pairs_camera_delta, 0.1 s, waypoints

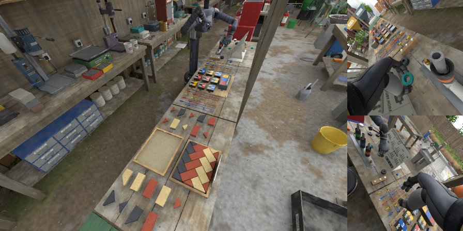R 380 -1005 1686, 5 69 72, 100 -8 0, 27, tips 15 26 124, 23 68 126, 7 68 125, -10 40 66, -21 39 59. L 757 -1007 2081, 5 70 71, 61 -59 53, 34, tips 15 -21 124, 24 -70 126, 6 -69 125, -10 -41 57, -21 -40 52. Base. Camera 959, -5 -69 -72

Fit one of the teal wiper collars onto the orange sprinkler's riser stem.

R: position x=+0 y=+0 z=-1 rotation rx=-0.3 ry=-0.5 rz=-0.2 grip=+1 thumb thumb_x=+0 thumb_y=+0 thumb_z=+0 middle middle_x=+0 middle_y=+0 middle_z=+0 ring ring_x=+0 ring_y=+0 ring_z=-1 little little_x=+0 little_y=+0 little_z=+0 | L: position x=-22 y=-62 z=-27 rotation rx=+0.1 ry=-0.2 rz=-0.1 grip=-14 thumb thumb_x=+1 thumb_y=-17 thumb_z=-4 index index_x=-1 index_y=+9 index_z=-2 middle middle_x=+0 middle_y=+7 middle_z=-2 ring ring_x=-1 ring_y=+0 ring_z=-1 little little_x=+0 little_y=-1 little_z=-1 | base forward=+0 left=+0 turn_left=-0.1
